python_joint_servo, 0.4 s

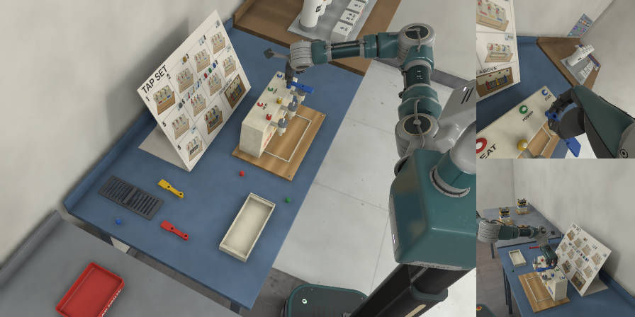R joints 65 100 -82 101 53 -78 103, 345 -627 1025, 0 0 -100, -3 -100 0, 8, tips 15 35 124, 23 57 125, 6 58 125, -10 43 56, -22 42 51. Torso joints 799. Base. Camera 469 510 2042, 1 -60 -80, -99 -11 7
arm.servo_j([1.133, 1.741, -1.433, 1.759, 0.926, -1.361, 1.795])
arm.gripper.move(0.008)
arm.move_thumb(0.015, 0.035, 0.124)
arm.move_index(0.023, 0.057, 0.125)
arm.move_middle(0.006, 0.058, 0.125)
arm.move_ring(-0.010, 0.043, 0.056)
arm.move_little(-0.022, 0.042, 0.051)
torso.move(0.799)
base.move(0.000, 0.000, 0.000)

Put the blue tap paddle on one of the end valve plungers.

arm.servo_j([1.118, 1.746, -1.441, 1.691, 0.939, -1.320, 1.780])
arm.gripper.move(0.000)
arm.move_thumb(0.016, 0.051, 0.118)
arm.move_index(0.022, 0.047, 0.121)
arm.move_middle(0.006, 0.051, 0.122)
arm.move_ring(-0.011, 0.043, 0.056)
arm.move_little(-0.022, 0.041, 0.051)
